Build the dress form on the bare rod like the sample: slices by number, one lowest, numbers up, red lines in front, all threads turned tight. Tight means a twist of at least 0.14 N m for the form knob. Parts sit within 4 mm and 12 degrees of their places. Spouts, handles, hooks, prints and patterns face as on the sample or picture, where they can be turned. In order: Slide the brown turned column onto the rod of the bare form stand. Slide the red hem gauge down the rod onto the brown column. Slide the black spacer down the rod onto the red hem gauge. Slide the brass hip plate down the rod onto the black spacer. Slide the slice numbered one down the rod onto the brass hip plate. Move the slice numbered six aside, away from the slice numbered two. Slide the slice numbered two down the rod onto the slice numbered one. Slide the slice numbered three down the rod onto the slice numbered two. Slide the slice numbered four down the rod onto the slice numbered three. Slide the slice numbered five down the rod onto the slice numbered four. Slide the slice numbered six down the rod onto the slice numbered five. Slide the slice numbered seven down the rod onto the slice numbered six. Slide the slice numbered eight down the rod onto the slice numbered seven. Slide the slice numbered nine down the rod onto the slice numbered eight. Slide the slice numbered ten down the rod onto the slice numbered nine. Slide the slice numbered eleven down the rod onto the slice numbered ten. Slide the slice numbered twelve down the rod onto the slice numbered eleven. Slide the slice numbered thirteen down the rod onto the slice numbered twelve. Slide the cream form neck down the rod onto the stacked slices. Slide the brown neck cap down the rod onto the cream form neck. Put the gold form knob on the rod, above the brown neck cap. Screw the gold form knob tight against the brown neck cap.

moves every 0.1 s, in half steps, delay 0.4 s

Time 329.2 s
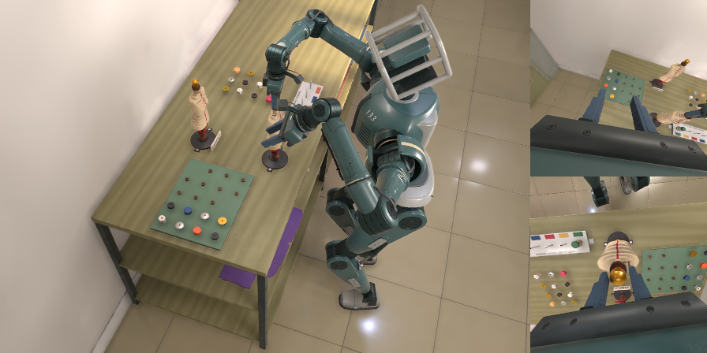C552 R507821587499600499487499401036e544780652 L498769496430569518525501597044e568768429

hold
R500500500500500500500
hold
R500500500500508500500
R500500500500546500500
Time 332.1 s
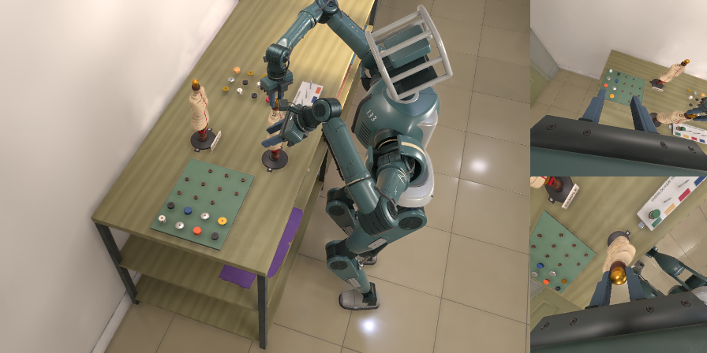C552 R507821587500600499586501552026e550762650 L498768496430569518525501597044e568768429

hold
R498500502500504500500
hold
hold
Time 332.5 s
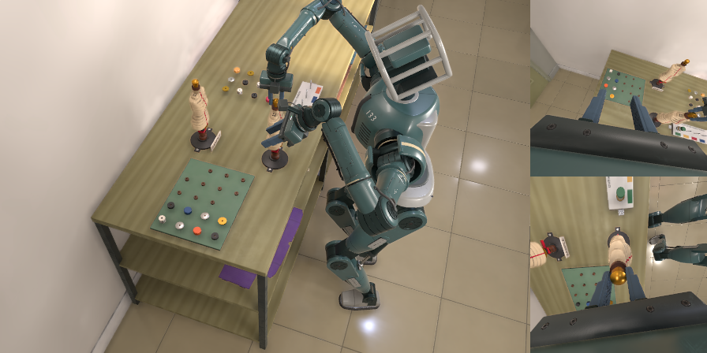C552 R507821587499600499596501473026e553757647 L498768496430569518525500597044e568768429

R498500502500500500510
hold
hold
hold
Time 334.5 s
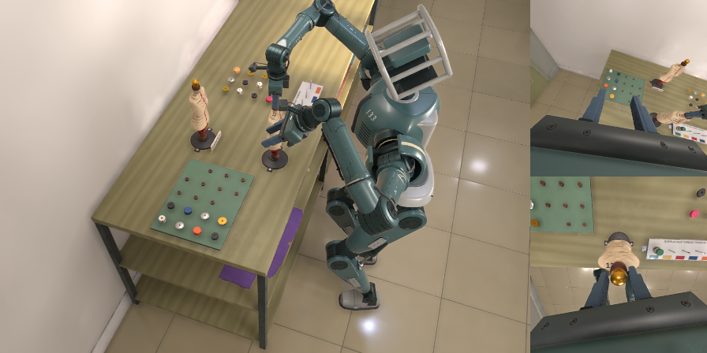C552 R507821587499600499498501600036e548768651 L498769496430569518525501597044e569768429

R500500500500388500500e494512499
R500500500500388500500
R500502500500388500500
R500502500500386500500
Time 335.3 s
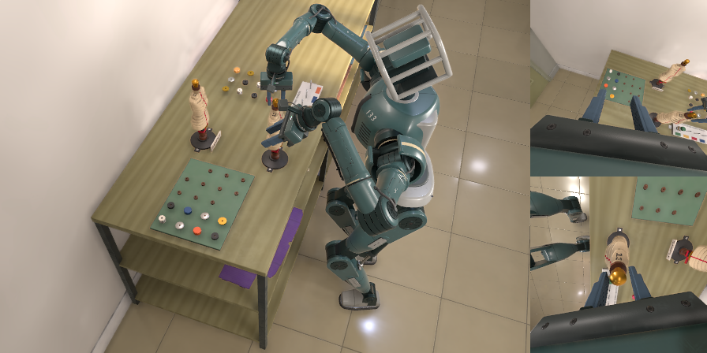C552 R507821587499600499401499490036e545775652 L498768496430569518525501597044e569768429

R500500500502388500500e494510497
R500500500502386500500
R500500500500394500500
R500500500500434498500
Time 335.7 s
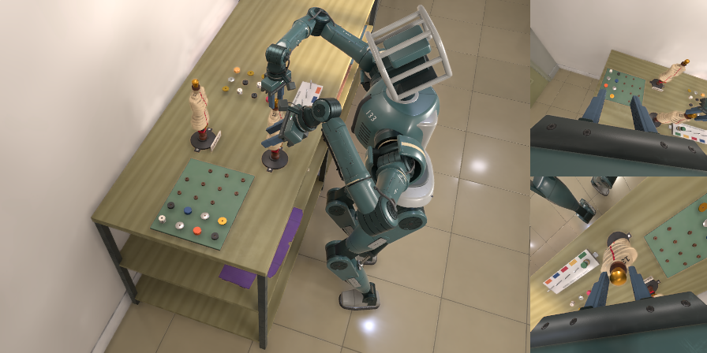C552 R507821587499600499441499419036e544779652 L498769496430569518525500597044e568768429

R500500500500476500500
R500500500500496500500
R500500500
hold
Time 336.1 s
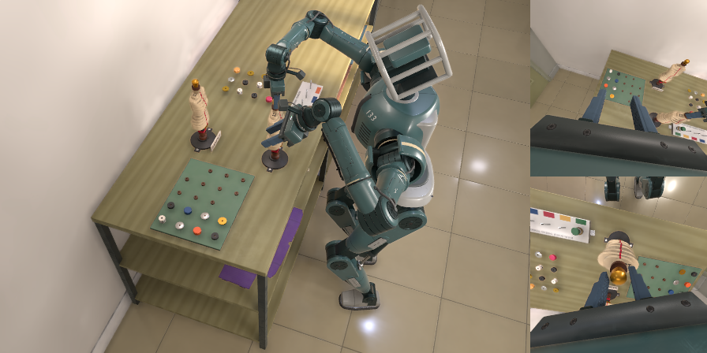C552 R507821587499600499518499402036e543782652 L498768496430569518525501597044e569768429

R500500500500500500464
R500500500
hold
hold
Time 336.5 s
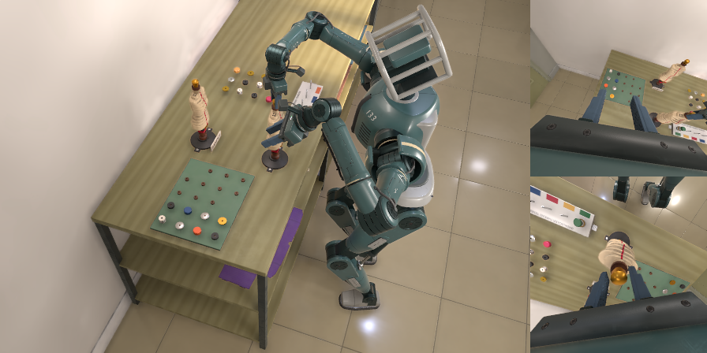C552 R507821587500600499529499404036e543782652 L498769496430569518525501597044e569768429

R500500500500508500500
R500500500500546500500
R500500500500588500500e506486503
R500500500500610500500
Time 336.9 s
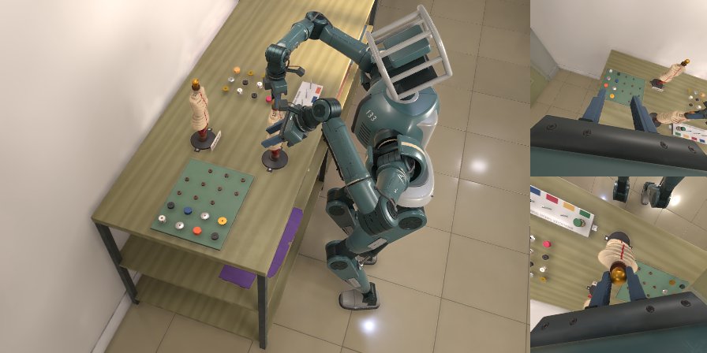C552 R507821587500600499529499404026e543782652 L498769496430569518525500597044e569768429

R500500500500612500500
R500500500500614500500
R498500500500612500500e506480499
R498500498500612500500
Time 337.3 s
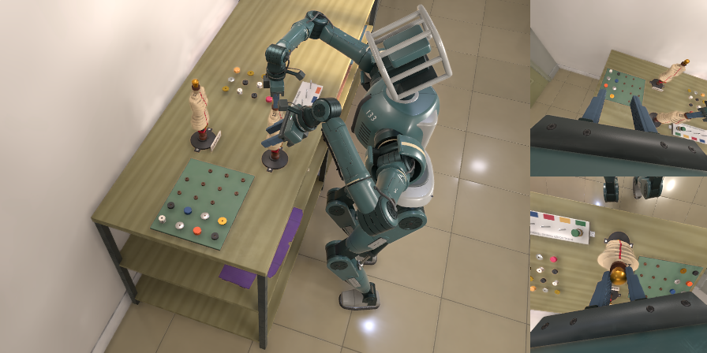C552 R507821587500600499496499400026e543781652 L498768496430569518525501597044e568768429

R498500498500614500500
R498500498500614500500
R498500498500612500500
R498500498500612500500e506478497
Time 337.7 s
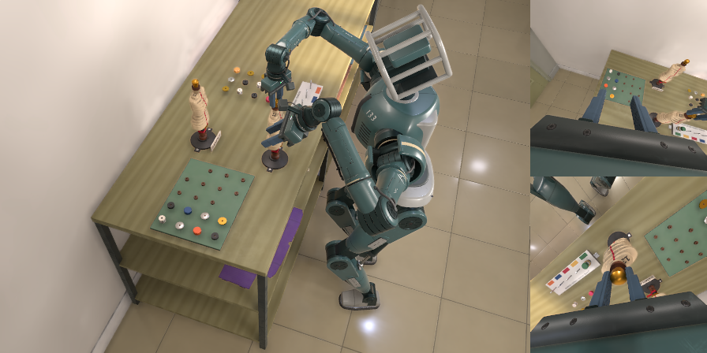C552 R507821587500600499424499435026e545778652 L498769496430569518525501597044e568768429

R496500498500614500500
R496500498500614500500
R496500498500614500500
R496500498500612500500
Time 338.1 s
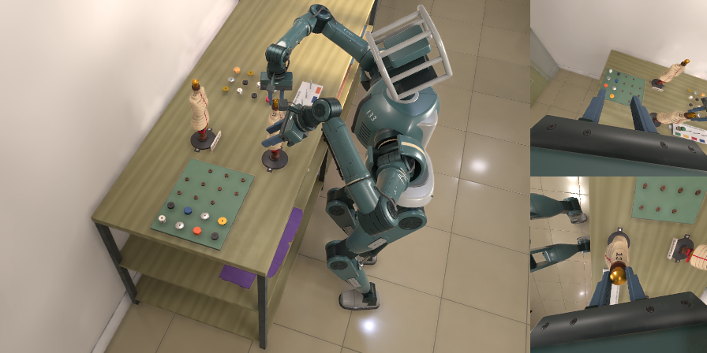C552 R507821587500600499401500512026e546775652 L498768496430569518525501597044e568768429

R496500499500612500500e507478495
R496500499500614500500
R496500499500614500500
R496500499500614500500
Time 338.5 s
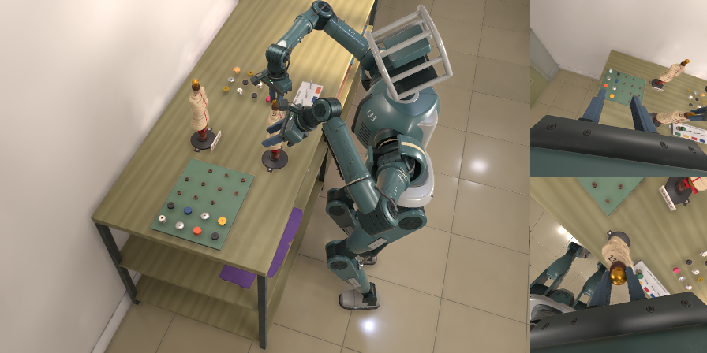C552 R507821587500600499442500581026e547771652 L498768496430569518525501597044e568768429

R496500499502612500500
R496500501502614500500e509474491
R496500501500614500500
R496500501502614500500
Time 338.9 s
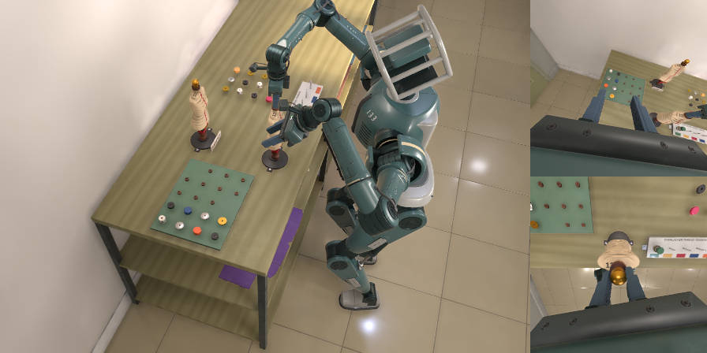C552 R507821587500600499521501598026e549767651 L498768496430569518525501597044e569768429

R496500501502614500500
R498500500500614500500e512472487
R498500498500608502500
R498500500500570502500
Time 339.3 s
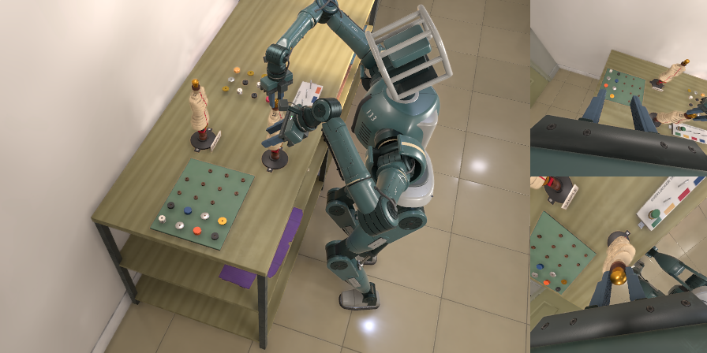C552 R507821587500600499586501551026e550762650 L498769496430569518525500597044e569768429

R498500500500528500500
hold
hold
R498500500500502500513
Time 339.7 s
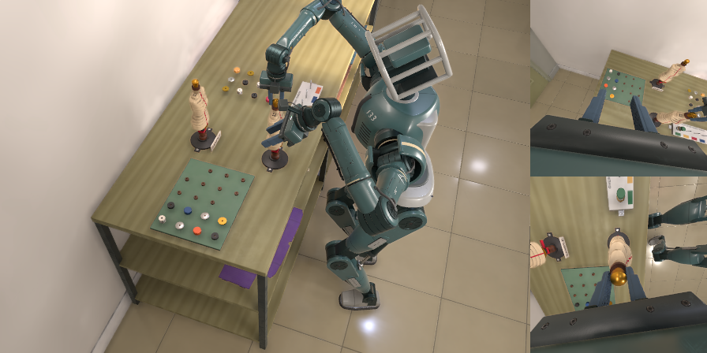C552 R507821587500600500596500474027e552757647 L498769496430569518525501597044e568768429

hold
hold
R500500500
hold
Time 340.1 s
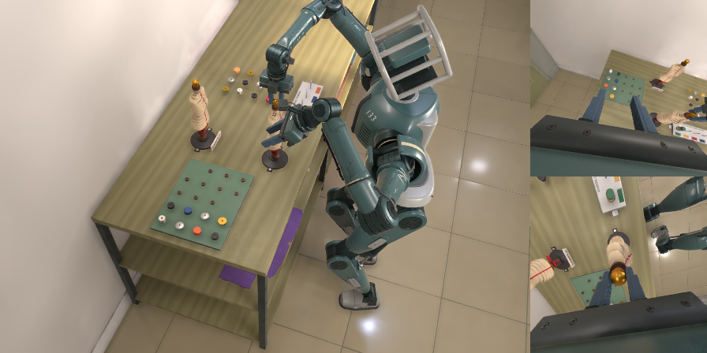C552 R507821587500600500593500463026e553756647 L498768496430569518525501597044e568768429

hold
R500472500500500500540
R502440500500498500540
R507418505500494500538
R519416512500494500500
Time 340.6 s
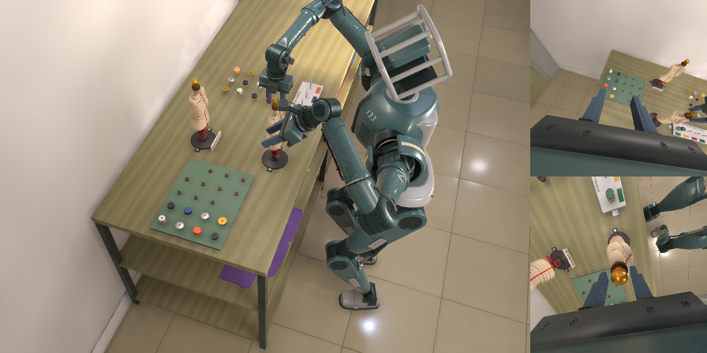C552 R507821587500600500592500462039e553756647 L498768496430569518525501597044e568768429

R549442528500506500500
R579474544500520500500e568484553
R594496554500526500500e594468550
R592502552500522500500e611454532
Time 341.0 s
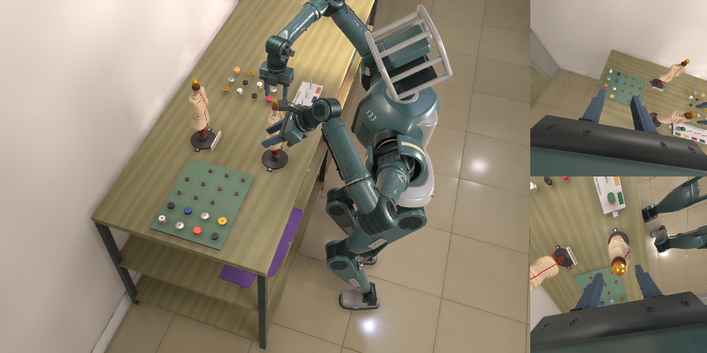C552 R508811588500600500593500463060e555753646 L498769496430569518525500597044e568768429

R581504545500508498500e595474530
R568506537500494498500e559514544
R553506531500482498500e530538548
R539502525500478500500e519534539
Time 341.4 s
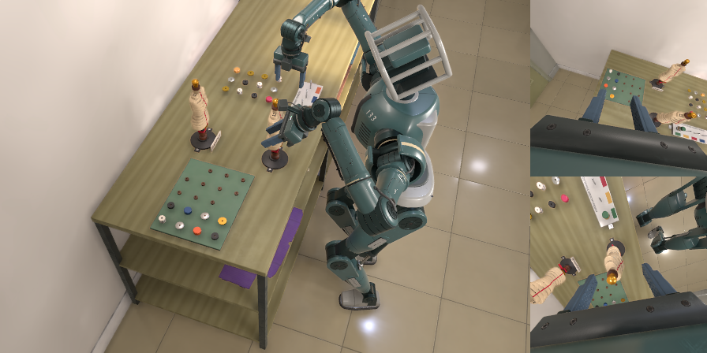C552 R521803596499600500589501454080e569748655 L498768496430569518525501597044e569768429

R521500513502484500500e510518519
R508500503
hold
hold
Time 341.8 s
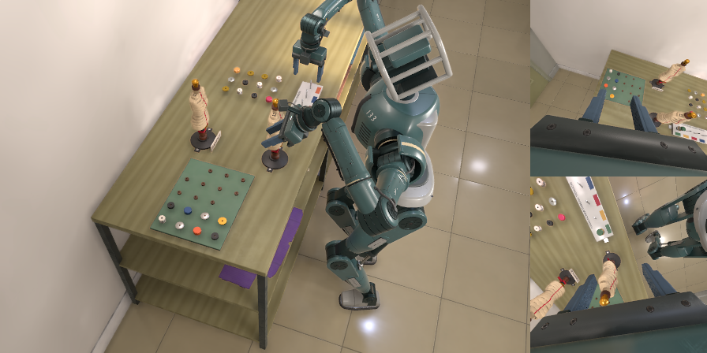C552 R536804605499600500589501455080e584749664 L498769496430569518525500597044e569768429

hold
L500500500
hold
hold
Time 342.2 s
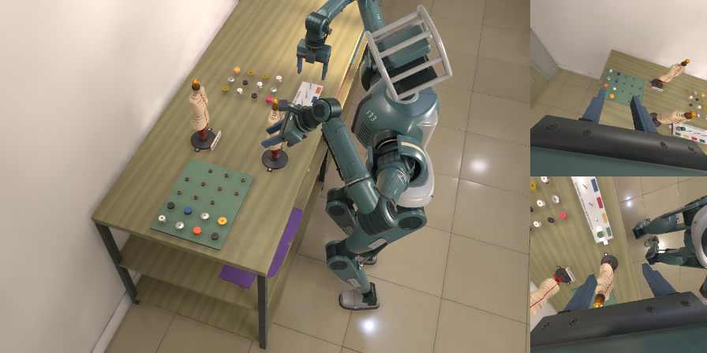C552 R539804606499600500592501462080e585751667 L498769496430569518525500597044e568768429

hold
hold
hold
hold
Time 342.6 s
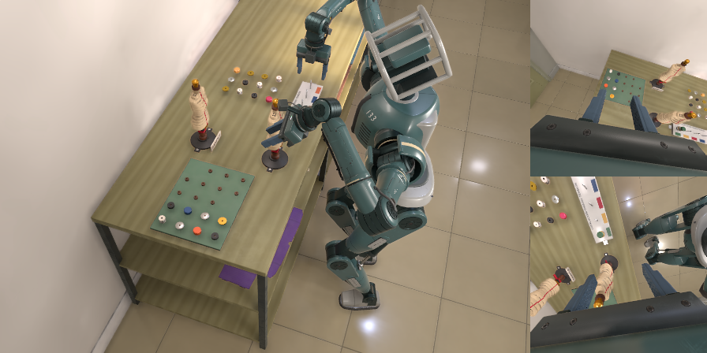C552 R539804606499600500592501462080e585751667 L498769496430569518525501597044e568768429

hold
hold
hold
hold
